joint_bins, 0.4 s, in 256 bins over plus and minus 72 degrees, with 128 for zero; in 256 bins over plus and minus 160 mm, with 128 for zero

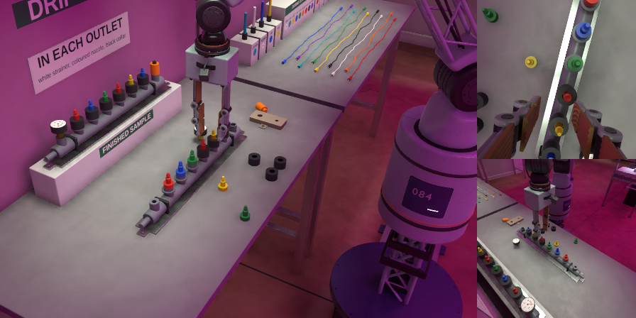R joints 59 32 112 0 36 -65, 389 -598 147, 0 0 -100, 11 -99 0, 51. Torso joints 132. Base. Camera 1437 -3 919, -73 -35 -59, -46 89 4

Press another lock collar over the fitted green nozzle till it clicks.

132 121 148 128 114 124 74 128 128 128 128
